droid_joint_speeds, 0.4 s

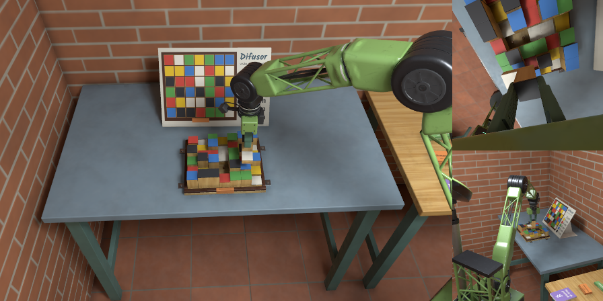R joints -17 33 91 0 56 -35, 849 233 164, 0 -1 -100, 78 -62 0, 35. Torso joints 541. Base. Camera 221 805 1074, 52 -41 -75, -61 -80 1

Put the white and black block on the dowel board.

[-0.09, 0.22, -0.37, 0.00, 0.14, -0.06, 1.00, 0.000, 0.000, 0.000, 0.000]
